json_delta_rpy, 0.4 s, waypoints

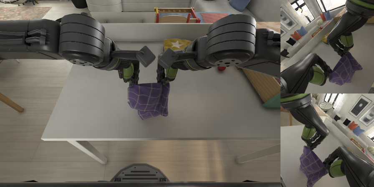R 373 -72 1058, -4 10 -99, 92 39 0, 0, tips 12 45 122, 22 53 127, 4 57 123, -13 50 122, -28 51 109. L 373 22 1059, -5 -10 -99, -93 36 1, 0, tips 13 -46 120, 22 -49 125, 5 -54 124, -12 -47 121, -28 -49 110. Base. Head 0 54. Camera 96 0 1377, 59 0 -81, 0 -100 0

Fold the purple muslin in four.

{"right": {"position": {"x": 0.5, "y": -0.4, "z": -0.2}, "rotation": {"roll": 0.0, "pitch": 0.0, "yaw": 0.1}, "thumb": {"thumb_x": 9.0, "thumb_y": 35.9, "thumb_z": -23.0}, "index": {"index_x": -3.6, "index_y": -29.5, "index_z": -15.2}, "middle": {"middle_x": 1.0, "middle_y": -6.8, "middle_z": -2.4}, "ring": {"ring_x": 0.1, "ring_y": 0.1, "ring_z": 0.0}, "little": {"little_x": 0.0, "little_y": 0.4, "little_z": 0.0}}, "left": {"position": {"x": 0.3, "y": 0.2, "z": -0.2}, "thumb": {"thumb_x": 7.8, "thumb_y": -28.2, "thumb_z": -17.2}, "index": {"index_x": -4.1, "index_y": 26.5, "index_z": -14.9}, "middle": {"middle_x": -0.8, "middle_y": 9.3, "middle_z": -5.2}, "ring": {"ring_x": -0.1, "ring_y": -0.6, "ring_z": 0.5}, "little": {"little_x": 0.1, "little_y": -0.6, "little_z": 0.0}}, "base": {"forward": -0.2, "left": 0.1, "turn_left": 0.0}}
